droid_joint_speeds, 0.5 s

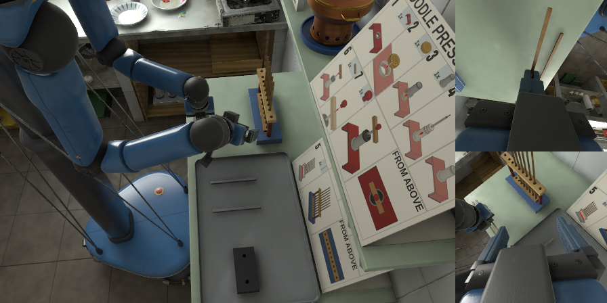R joints 18 -12 131 41 -96 -55, 425 -171 237, 46 54 -70, 77 -64 1, 94. L joints -42 -2 95 -15 -103 -57, 345 51 41, 4 30 -95, -99 12 -1, 4. Torso joints 831. Base. Camera 278 -732 978, 11 55 -83, 97 -23 -2

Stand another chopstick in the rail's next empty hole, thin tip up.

[0.00, 0.00, 0.00, 0.00, 0.00, 0.00, 0.00, 0.48, -0.06, 0.42, 0.47, 0.04, -0.11, 1.00, 0.000, 0.000, 0.000, 0.000]
